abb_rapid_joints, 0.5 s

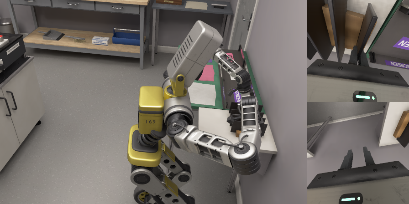R joints 121 51 -98 128 -85 87 -100, 386 -170 177, 34 -2 -94, 7 100 0, 32. L joints 118 51 -122 111 87 -61 52, 486 220 73, 34 -5 -94, 14 99 0, 6. Torso joints 304. Base. Camera -88 -1051 1002, 2 81 -58, 100 0 4
T_ROB_R: MoveAbsJ [120.7,50.8,-98.0,127.6,-84.5,87.4,-100.2], vmax, fine, tool0;
T_ROB_R: g_MoveTo 31.8;
T_ROB_L: MoveAbsJ [117.5,50.6,-122.4,110.7,86.6,-61.3,51.8], vmax, fine, tool0;
T_ROB_L: g_MoveTo 5.6;
Set_torso [304.4];
Set_base [0.0,0.0,0.0];

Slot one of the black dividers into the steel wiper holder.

T_ROB_R: MoveAbsJ [120.8,50.8,-97.9,127.5,-84.4,87.4,-100.3], vmax, fine, tool0;
T_ROB_L: MoveAbsJ [127.4,57.2,-119.5,106.6,97.1,-71.8,38.2], vmax, fine, tool0;
T_ROB_L: g_MoveTo 0.1;
